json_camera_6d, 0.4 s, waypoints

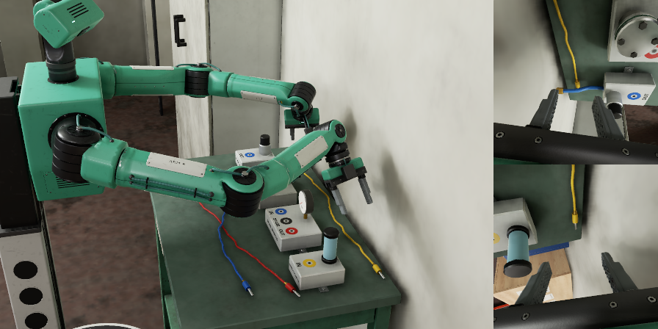R 303 112 1706, 36 93 1, 90 -35 25, 70. L 185 -97 2083, 6 55 83, -100 5 4, 48. Base. Camera 1103, 0 -88 -48
{"right": {"position": [0.303, 0.112, 1.706], "rotation": [-0.235, 0.081, 0.969, 0.903, -0.350, 0.248], "gripper": 0.070}, "left": {"position": [0.185, -0.097, 2.083], "rotation": [0.015, 0.836, -0.549, -0.998, 0.047, 0.044], "gripper": 0.048}, "base": [0.000, 0.000, 0.000]}

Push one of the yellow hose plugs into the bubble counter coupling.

{"right": {"position": [0.315, 0.130, 1.719], "rotation": [-0.374, 0.303, 0.877, 0.856, -0.250, 0.452], "gripper": 0.070}, "left": {"position": [0.197, -0.083, 2.110], "rotation": [-0.070, 0.947, -0.314, -0.996, -0.046, 0.082], "gripper": 0.048}, "base": [0.000, 0.000, 0.000]}
